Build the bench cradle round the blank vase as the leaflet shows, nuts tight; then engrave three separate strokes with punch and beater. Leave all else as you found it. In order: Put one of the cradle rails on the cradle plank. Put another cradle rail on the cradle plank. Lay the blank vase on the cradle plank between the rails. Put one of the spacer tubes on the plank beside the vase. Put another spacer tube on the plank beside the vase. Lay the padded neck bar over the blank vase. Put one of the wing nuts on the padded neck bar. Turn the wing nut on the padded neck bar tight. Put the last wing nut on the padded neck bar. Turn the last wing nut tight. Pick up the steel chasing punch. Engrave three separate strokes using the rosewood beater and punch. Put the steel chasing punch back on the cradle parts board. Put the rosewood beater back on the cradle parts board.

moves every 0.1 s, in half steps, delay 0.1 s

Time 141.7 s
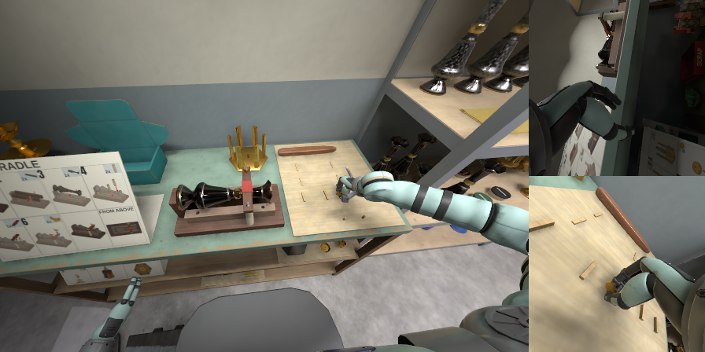C550 R574639344501600500495500600007t513528604i518546605m504550605e622569269 L400655272471550581446561443044t513490604i517433605m503433605e368580226 E494544

R498456498
R492420496500496500500t501515495i500492497
R465416488500488500500t501513496i500493498m500493497
R437430479500482502500t501515495i499492497m500492497
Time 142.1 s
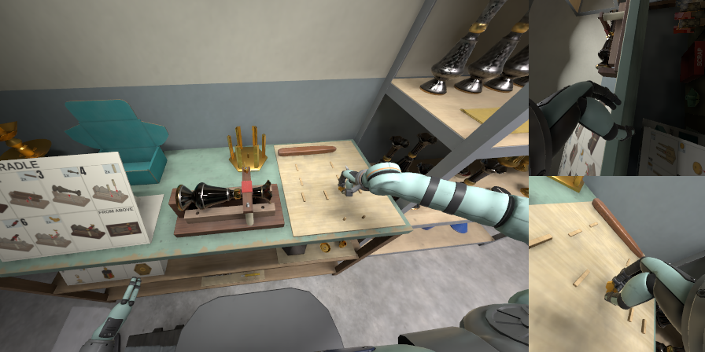C550 R572628343501600500493500600007t513528604i518546605m504550606e623563269 L400654271470550581446561443044t513490604i517433605m503433605e367580225 E494544

R421450473500476502500t502517494i499491496m500491496
R413462470498472500500t502518493i499490495
R411466470498472500500t502519493m500490496e482504535
R411468470500472502500i499490496e476506539
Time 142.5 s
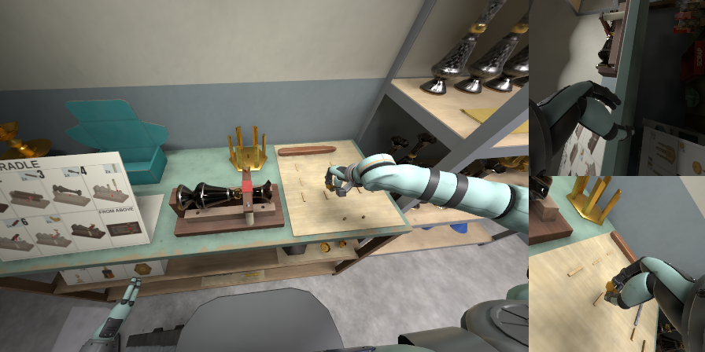C550 R554618337501600500474500597007t513528604i518545605m503549606e622561273 L400655271470550581446561443044t513490604i517433605m503433605e368580226 E494544

R409468470500472502500
R410466468500472500500
R410466468498472500500
R411466470498472502500
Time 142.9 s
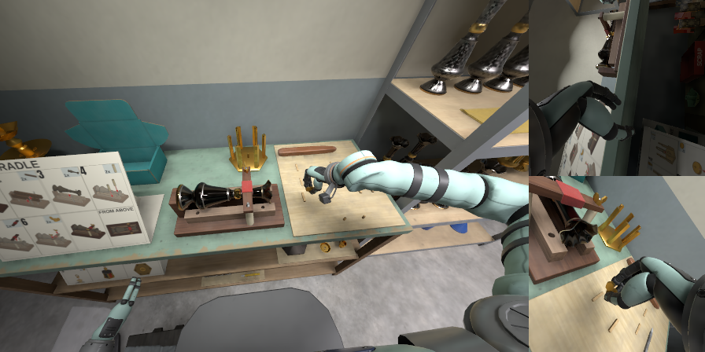C550 R534611330501600500454500589006t513528604i518545605m502549606e616563282 L400654271470550581446561443044t513490604i517433605m503433605e368580226 E494544

R411466472500472502500
R411468470500472502500
R410468468500472502500t501517494i498492497m502492496
R413466470500472500500t501519493i498491496m502491495
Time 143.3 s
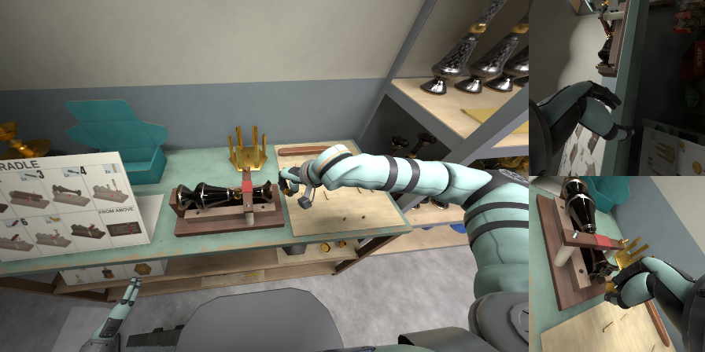C550 R514604323500600500436500577006t513528604i518545605m502548606e605565293 L400655271470550581446561443044t513490604i517433605m503433605e368580225 E494544

R413466470500472500500
R413470470498472502500
R421490472498474502500t501514496i500495498m500492496
R437508477500476502500t501515495i500494498
